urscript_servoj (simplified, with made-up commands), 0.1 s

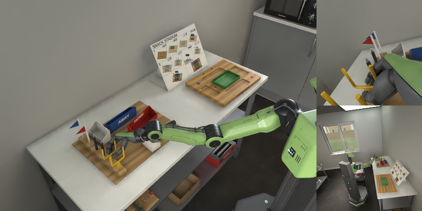R joints 63 12 49 -50 73, 848 -290 947, 71 40 -58, 49 -87 0, 18, tips 15 30 124, 21 64 125, 4 63 125, -13 64 122. Torso joints 546. Base. Camera 875 536 1917, -22 -73 -65, -96 29 0
servoj([1.1069, 0.2050, 0.8479, -0.8767, 1.2695])
rq_move(206)
set_thumb([0.015, 0.030, 0.124])
set_index([0.021, 0.064, 0.125])
set_middle([0.004, 0.063, 0.125])
set_ring([-0.013, 0.064, 0.122])
set_torso([0.546])
set_base([0.000, 0.000, 0.0000])

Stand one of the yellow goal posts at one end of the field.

servoj([1.1187, 0.2007, 0.8072, -0.8373, 1.2704])
rq_move(205)
set_middle([0.004, 0.064, 0.125])
set_base([0.000, 0.000, -0.0004])
